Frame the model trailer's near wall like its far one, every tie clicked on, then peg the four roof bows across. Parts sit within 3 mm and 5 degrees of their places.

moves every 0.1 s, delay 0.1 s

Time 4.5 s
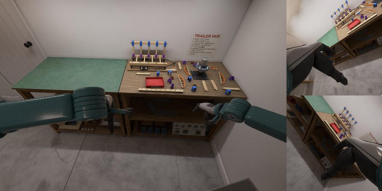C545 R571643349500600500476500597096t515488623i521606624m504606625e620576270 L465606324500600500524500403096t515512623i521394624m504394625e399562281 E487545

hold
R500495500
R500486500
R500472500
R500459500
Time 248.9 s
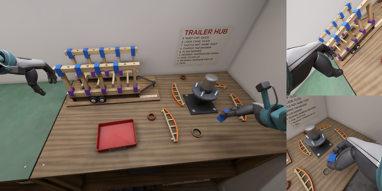C546 R572601325442573536577534553026t515524624i521564626m504566625e609597240 L407583340500600500496500400051t515486624i522420625m504421626e364543256 E503546

R446479531504478504500
R446479533506479502500
R446479535507480500500
R446479537507480498500
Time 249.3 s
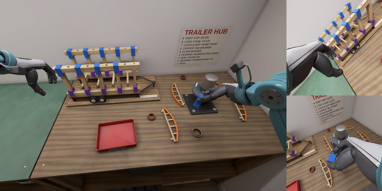C546 R549592337430569519555534576026t515524624i521564626m504566625e601596261 L407583340499600500496500400051t515486624i522420625m504421626e364543256 E503546

R446479537508480498500
R446479537508480498500
R447479537508481497500
R447479539508482496500
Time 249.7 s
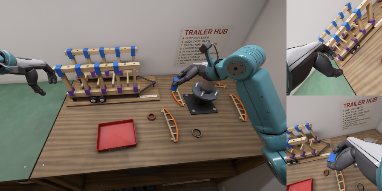C546 R526583351429570505530525592026t515524624i521564626m504566625e588590280 L407583340499600500496500400051t515486624i522420625m504421626e364543256 E503546

R448480540509484495500
R448481541510485494500e464461532
R449482541510487493500e464455529
R452483540510488493500i499484495m500495499
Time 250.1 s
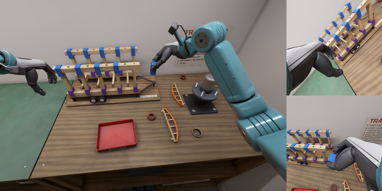C546 R502574369435576495505510599026t515524624i521564626m504566625e568571298 L407583340499600500496500400051t515486624i522420625m504421626e364543256 E503546

R457487537509489494500
R468497526507492495500
R481508515504496497500e481485503
R492511508e495495500
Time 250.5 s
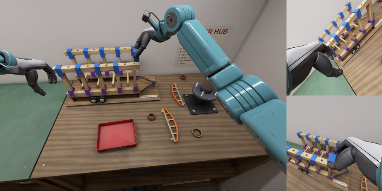C546 R486570381442581494490500600026t515524624i521564626m504566625e554558303 L407584340500600500496500400051t515486624i522420625m504421626e365543256 E503546

R499509504501500500500e501501499
R500505501e502502500
hold
hold
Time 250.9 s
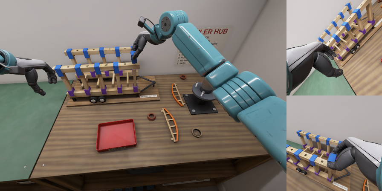C546 R485573382443582495490499599026t515524624i521564626m504566625e554558303 L407583340500600500496500400051t515486624i522420625m504421626e364543256 E503546

hold
hold
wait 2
R500501500500503500500
R500503499501506500500
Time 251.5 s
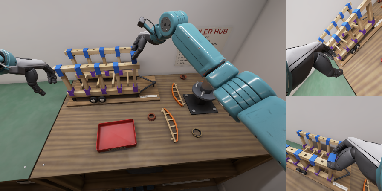C546 R485573383443582495490499600026t515524624i521564626m504566625e554558303 L407583340500600500496500400051t515486624i522420625m504421626e364543256 E503546

R500504499501507500500
R500505499
R500505500
R500506500
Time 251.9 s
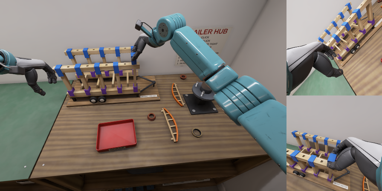C546 R485575382442582500498498600026t515524624i521564626m504566625e555561302 L407583340500600500496500400051t515486624i522420625m504421626e364543256 E503546

R500506500
R500505500
R500504500
hold
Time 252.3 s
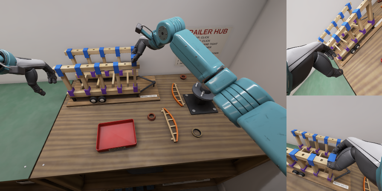C546 R485577382442582500498498600026t515524624i521564626m504566625e555562302 L407583340500600500496500400051t515486624i522420625m504421626e364543256 E503546

hold
hold
R500501500t504534488i499475490m500491497
R500503500499500500500t507549475i499465482m500485493
R500505500t508551472i499464480m500484493
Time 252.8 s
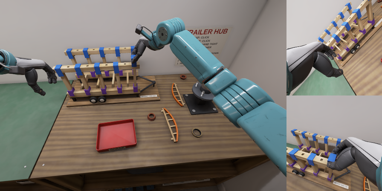C546 R485578382442582500498499600025t515524624i520564626m504565625e555563302 L407583340500600500496500400051t515486624i522420625m504421626e364543256 E503546

R500506500t508552472i499463480m501484493
R500507500
R500506500
R500506500
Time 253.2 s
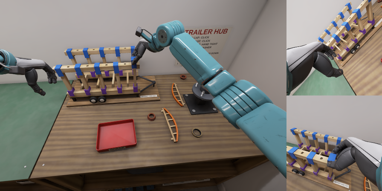C546 R485580382442582499498499600025t515525624i522563626m505565625e555564302 L407583340500600500496500400051t515486624i522420625m504421626e364543256 E503546

R500506500
R500506500
R500506500
R500506500
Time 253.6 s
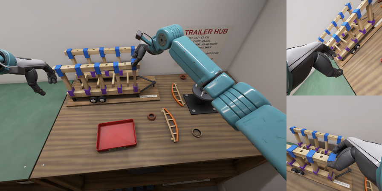C546 R485583382442582499498499600025t515525624i522563626m505565625e555565301 L407583340500600500496500400051t515486624i522420625m504421626e364543256 E503546

R500506500
R500506500
R500506500
R500506500
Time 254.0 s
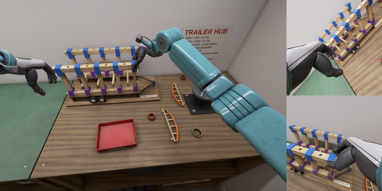C546 R485585382442582499498499600025t515525624i522563626m505565625e555566301 L407583340500600500496500400051t515486624i522420625m504421626e364543256 E503546

R500508500
R500510501
R500512501
R500514500
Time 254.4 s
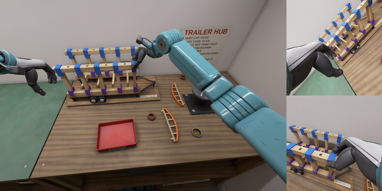C546 R485586383442581500498498600025t517525624i522564626m505565625e555567301 L407583340500600500496500400051t515486624i522420625m504421626e364543256 E503546

R500516500
R500518501i497463481m500482492
R500520501
R500522500
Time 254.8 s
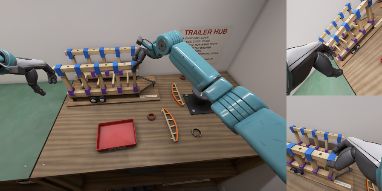C546 R485586383441581500497497600024t518525624i522564626m505564625e555568301 L406583340500600500496500400051t515486624i522420625m504421626e364543256 E503546

R500525500
R500527501
R500529501
R499502503499500500500
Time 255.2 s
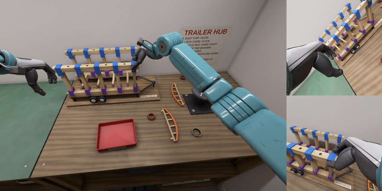C546 R485586383440580501497496600024t519525624i522564626m505564625e555568301 L406583340500600500496500400051t515486624i522420625m504421626e364543257 E503546

hold
hold
hold
hold
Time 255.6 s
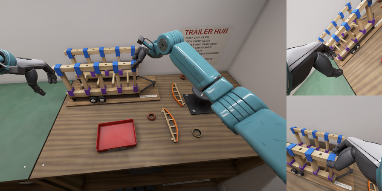C546 R485586383440580500496497600024t517525624i521564626m504565625e555568301 L407583340500600500496500400051t515486624i522420625m504421626e364543256 E503546

hold
hold
Rt505550473i498464482m500483492
R500503500t502526492i499482494m500492497
R500502500t500499500i500500501m501500500
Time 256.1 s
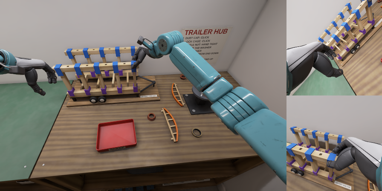C546 R485586383440580500496497600025t517525624i521564626m504565625e555568301 L407583340500600500496500400051t515486624i522420625m504421626e364543256 E503546

Ri500501500m501501500
Rt500499500i500501500m500501500
Rt500499499i500502499m500502499
R500500500t500498499i500503499m500503499
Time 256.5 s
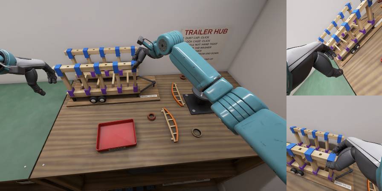C546 R485586383440580500497497600030t517522625i521566627m505567625e555568301 L407583340500600500496500400051t515486624i522420625m504421626e364543256 E503546

R505493500t499494500i500510499m500509500
R511486500t499491500i500513499m500513500
R514482500t498494501i500510500m500510501
R513483500t499497500m500504500
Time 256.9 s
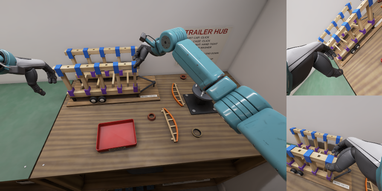C546 R488582383440580500497497600047t516515624i521577625m505577625e557567301 L407583340500600500496500400051t515486624i522420625m504421626e364543256 E503546

R507489500t499500500
hold
hold
hold
R500491500
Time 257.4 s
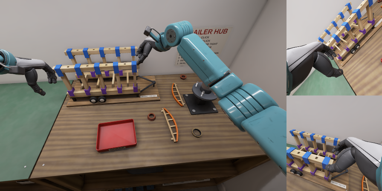C546 R491578383440580500497497600051t515514624i521580626m505579625e559565301 L407583340500600500496500400051t515486624i522420625m504421626e364543256 E503546

R500481500
R500476500
R500478500
R500486500
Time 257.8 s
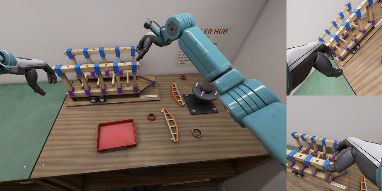C546 R491571383440580500497497600051t515514624i521580626m505579625e559561303 L407583340500600500496500400051t515486624i522420625m504421626e364543256 E503546

hold
hold
hold
B500500502
B500500508
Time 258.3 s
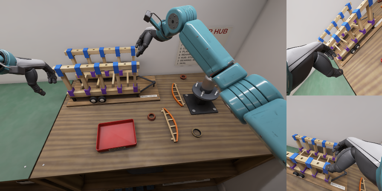C546 R491568383440580500497497600051t515514624i521580626m505579625e558560303 L407583340500600500496500400051t515486624i522420625m504421626e364543255 E503546

B500500517
R500500500 B500500527
B500500536
B500500544
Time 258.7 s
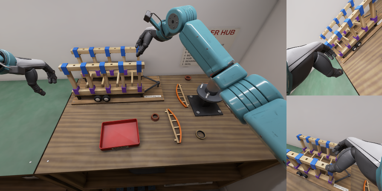C546 R491569383440580500497497600051t515514624i521580626m505579625e557560304 L407583340500600500496500400051t515486624i522420625m504421626e364543253 E503546

B501500551
B501500558
B500500564
B500500569
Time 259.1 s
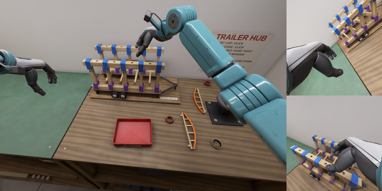C546 R491569383440580500497497600051t515514624i521580626m505579625e556560304 L406583340500600500496500400051t515486624i522420625m504421626e363543252 E503546

B501500573
B501500576
B500500578
B500501580
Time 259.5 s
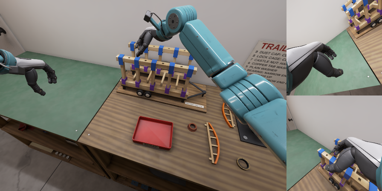C546 R491569383440580500497497600051t515514624i521580626m505579625e558560303 L406583340500600500496500400051t515486624i522420625m504421626e364543255 E503546

L500500499 B501501580
B501500578
B500500575
B500500572
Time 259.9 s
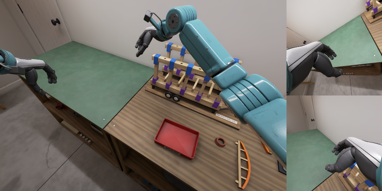C546 R491569383440580500497498600051t515514624i521580626m505579625e556560304 L407583340500600500496500400051t515486624i522420625m504421626e363543251 E503546

B500500568
B500500563
B501500557
B501500550
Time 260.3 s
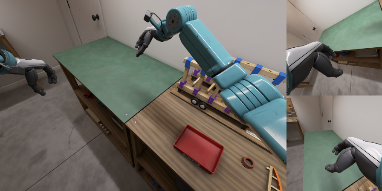C546 R491569383440580500497497600051t515514624i521580626m505579625e557560304 L407583340500600500496500400051t515486624i522420625m504421626e364543253 E503546

B500500542
B500500534
B500500525
B500500516
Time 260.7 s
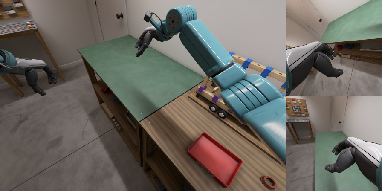C546 R491568383440580500497497600051t515514624i521580626m505579625e559560303 L407583340500600500496500400051t515486624i522420625m504421626e365543256 E503546

B500500507
hold
hold
E495499
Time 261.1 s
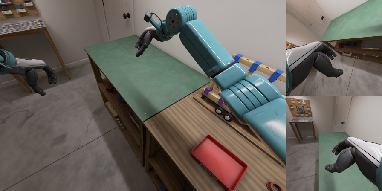C546 R491568383440580500497497600051t515514624i521580626m505579625e558560303 L407583340500600500496500400051t515486624i522420625m504421626e364543256 E503546

E477497
E447494
E413491
E384488
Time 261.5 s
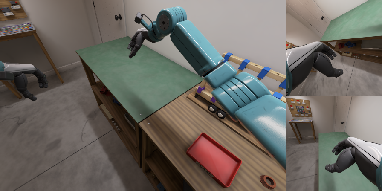C545 R477569382440580495488497599051t515514624i521580626m505579625e552560308 L397583331500600500505500400051t515486624i522420625m504421626e363543244 E498545

E365486
E359485
E365485
E383487
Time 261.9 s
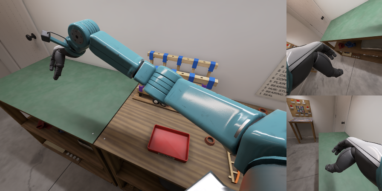C542 R402570349452580465438497578051t515514624i521580626m505579625e504561325 L360585264500600500556500417051t515486624i522420625m504421626e376544171 E466542

E412490
E447495
hold
hold
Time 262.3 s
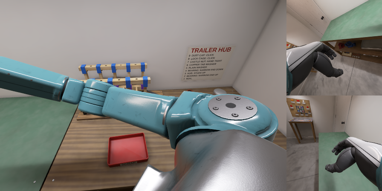C539 R360571296472580447410497544051t515514624i521580626m505579625e462562318 L359586201500600500586500450051t515486624i522420625m504421626e413545125 E441539

hold
hold
hold
hold
R508500504498498500500t500498500i500502500m499503500
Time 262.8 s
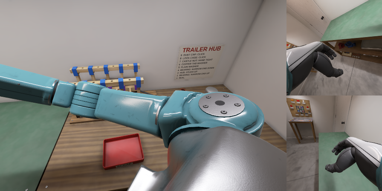C539 R359571293473580447409497542051t515514624i521580626m505579625e461562317 L359586199500600500587500451051t515486624i522420625m504421626e415545123 E440539

R518500510496496500500t500492500i500508500m499509500
R533500519493494501500t500491500i500509500m500509500
R546499525490491501500
R554500529488489501500
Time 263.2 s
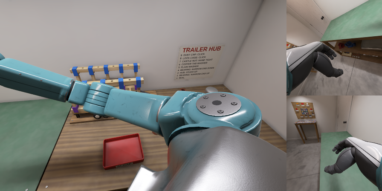C539 R369570298476576439407499536066t515507624i521588626m504587625e466567324 L359586199500600500587500451051t515486624i522420625m504421626e415545123 E440539

R557500530488489501500
R559503528491491503500
R560507525494494504500
R561510523497497505500
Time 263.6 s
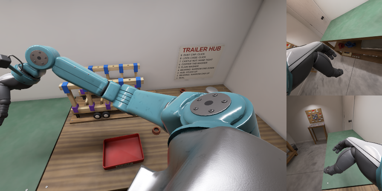C539 R393571310482565427403500524069t515505624i521589626m504588625e484578336 L359586199500600500587500451051t515486624i522420625m504421626e415545123 E440539

R562511522499499505500
R562512521500500505500
R562513520501500505500
R562514519502499505500
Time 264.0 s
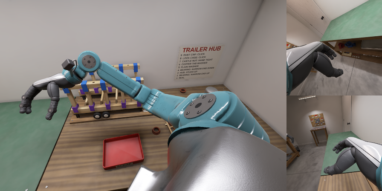C539 R422576320476563426403491523069t515505624i521589626m504588625e517590344 L359586199500600500587500451051t515486624i522420625m504421626e415545123 E440539

R561515518503499504500
R560518516507499503500
R560521514511499501500
R560522512513498500500
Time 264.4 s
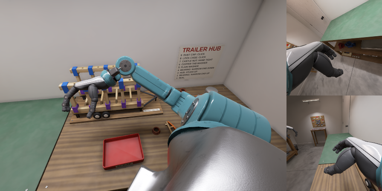C539 R444583327474568431404485522069t515505624i521589626m504588625e538591342 L359586199500600500587500451051t515486624i522420625m504421626e415545123 E440539

R559522511513498499500e548506473
R559523511514498499500e541511466
R560524512514498499500e537512461
R560524512514499499500e533511458
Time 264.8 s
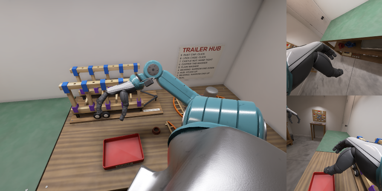C539 R470592332475580445403481517069t515505624i521589626m504588625e560593331 L359586199500600500587500451051t515486624i522420625m504421626e415545123 E440539

R560524511514498498500e529509457
R559525510514497497500
R559527509515495496500
R558529508515492495500
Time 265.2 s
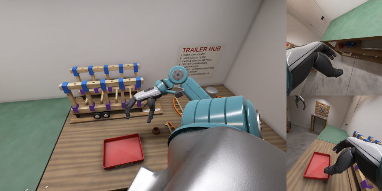C539 R498605338479591465402480508069t515505624i521589626m504588625e575597309 L359586199500600500587500451051t515486624i522420625m504421626e415545123 E440539

R557530507515490494500
R557530506515489493500
R557531506516489492500
R555531506515489492500
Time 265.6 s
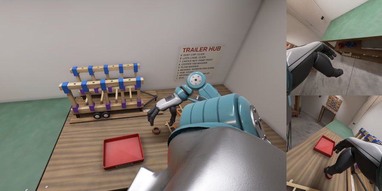C539 R519616341489598481401487491069t515505624i521589626m504588625e580596300 L359586199500600500587500451051t515486624i522420625m504421626e415545123 E440539

R551531505514490493500
R539531503510493495500
R525530501507496497500
R512523501503498498500
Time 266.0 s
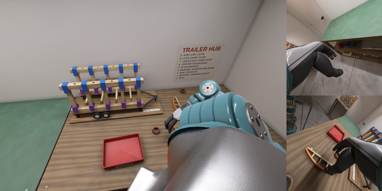C539 R539630344498600499403498477069t515505624i521589626m504588625e584594288 L359586199500600500587500451051t515486624i522420625m504421626e415545123 E440539

R504515501501499499500
R500507501
hold
hold
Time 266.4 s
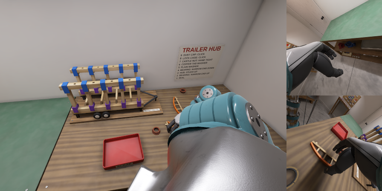C539 R540634344499600500403499476069t515505624i521589626m504588625e584595287 L359586199500600500587500451051t515486624i522420625m504421626e415545123 E440539

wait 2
R498504500t500506500i500496500m500495500
R496509500
R495514501t500506500i500496500m500495500
R496517501500499499500t500505500i500496500m500495500
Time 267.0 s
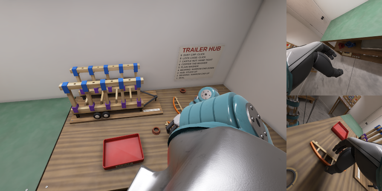C539 R539637344499600500403499476060t515510624i521586626m504584625e583596287 L359586199500600500587500451051t515486624i522420625m504421626e415545123 E440539

R498516500t500504500i500496500m500495500
R499512500500500500500t500504500i500496500m500495500
R500506500t500504500i500495500m500495500
Rt500504500i500495500m500495500
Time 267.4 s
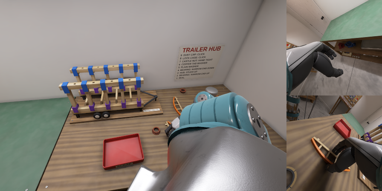C539 R538643344500600500403499476051t515514624i521581626m504578625e582597287 L359586199500600500587500451051t515486624i522420625m504421626e415545123 E440539

Ri500495500m500495500
Rt500504500i500495500m500495500
R500501500t500504500i500494500m500495500
Rt500505500i500494500m500495500
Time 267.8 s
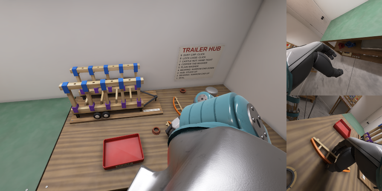C539 R538643344500600500403500476042t515516625i521575626m505572625e581597287 L359586199500600500587500451051t515486624i522420625m504421626e415545123 E440539

Rt499500500i500493500m499500500
Ri500493500
Ri500493500m500501500
Rt500506499i500496498m500498499
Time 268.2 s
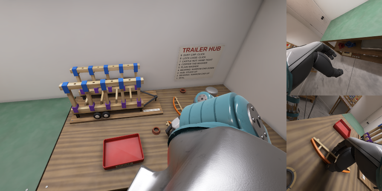C539 R538643344499600500403499476041t515516625i522571626m504572625e582597287 L359586199500600500587500451051t515486624i522420625m504421626e415545123 E440539

Rt501515498i499492498m500495499
Rt502523495i499488496m500493498
R500500500t503524495i499486496m500493498
R500495500
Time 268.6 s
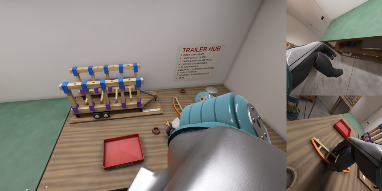C539 R538643344500600500403500476037t515518624i521570625m504570625e581597287 L359586199500600500587500451051t515486624i522420625m504421626e415545123 E440539

R499486500m501493498
R496474500499501500500
R490466500496502501500
R475465501491505502500
